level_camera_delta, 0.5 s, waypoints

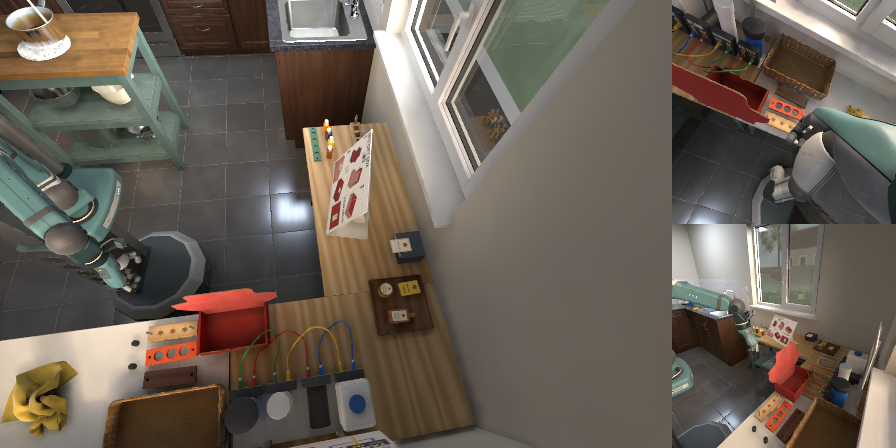R -539 928 289, 21 84 49, -5 51 -86, 24, tips 16 20 107, 17 74 107, 6 43 74. Base. Camera 2037, 6 89 44, 100 -6 0

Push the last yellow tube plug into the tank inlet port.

R542599335487499494501t500500500i499500500m500500500 B500500500
